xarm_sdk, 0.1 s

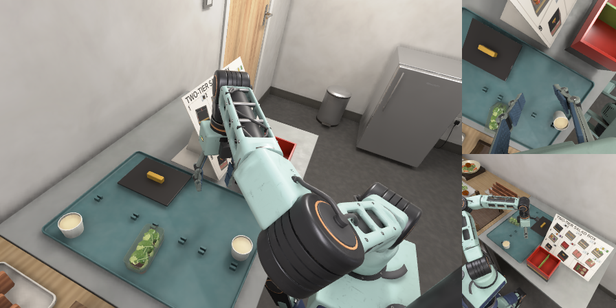R 425 12 130, 4 1 -100, -72 -70 -3, 72. Base. Camera 229 491 663, 24 -73 -64, -90 -41 12
arm.set_servo_cartesian([424.8, 12.2, 130.2, -178.1, -1.3, -45.9])
arm.set_gripper_position(446)
base.move(0.0, 0.0, 0.0)

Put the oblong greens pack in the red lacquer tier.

arm.set_servo_cartesian([446.8, 71.6, 120.2, -176.6, -0.7, -59.4])
base.move(-0.1, 0.0, 0.0)
